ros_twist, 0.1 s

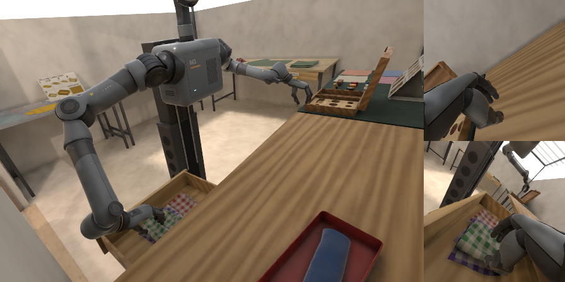R 178 -467 756, 2 25 -97, 5 97 25, 40, tips 17 18 123, 26 75 124, 6 75 124, -15 75 121. L 411 472 963, 21 3 -98, -96 -19 -21, 28, tips 17 -25 124, 26 -69 125, 6 -69 125, -15 -69 121. Base. Camera 749 -716 1379, -58 66 -47, 78 61 -11

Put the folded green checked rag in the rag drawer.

right_twist: {linear: {x: -0.005, y: -0.014, z: 0.085}, angular: {x: -0.21, y: -0.02, z: 0.01}}
right_gripper: {position: 0.040}
right_thumb: {thumb_x: 0.000, thumb_y: 0.000, thumb_z: 0.000}
right_index: {index_x: 0.000, index_y: 0.000, index_z: 0.000}
right_middle: {middle_x: 0.000, middle_y: 0.000, middle_z: 0.000}
right_ring: {ring_x: 0.000, ring_y: 0.000, ring_z: 0.000}
left_twist: {linear: {x: 0.000, y: 0.000, z: 0.000}, angular: {x: 0.00, y: 0.00, z: 0.00}}
left_gripper: {position: 0.028}
left_thumb: {thumb_x: 0.000, thumb_y: 0.000, thumb_z: 0.000}
left_index: {index_x: 0.000, index_y: 0.000, index_z: 0.000}
left_middle: {middle_x: 0.000, middle_y: 0.000, middle_z: 0.000}
left_ring: {ring_x: 0.000, ring_y: 0.000, ring_z: 0.000}
cmd_vel: {linear: {x: 0.000, y: 0.000}, angular: {z: 0.00}}
